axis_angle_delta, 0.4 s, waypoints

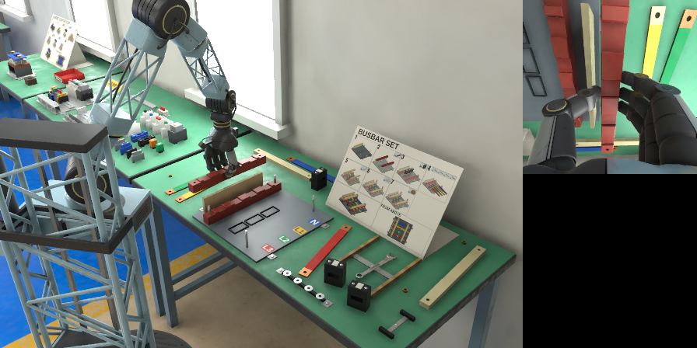R 498 -249 115, 3 4 -100, 58 81 5, 24, tips 0 -24 175, 30 23 178, 0 23 178, -30 23 178. Base. Camera -1123 -823 1066, 84 23 -49, 24 -97 -4

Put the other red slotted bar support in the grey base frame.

position: -8.7 -11.6 1.6; rotation: -0.97 -0.01 -0.25 0.3; gripper: 0.9; thumb: 0.0 2.2 -0.9; index: 0.0 -1.3 -0.4; middle: 0.0 -1.2 -0.4; ring: 0.0 -1.1 -0.4
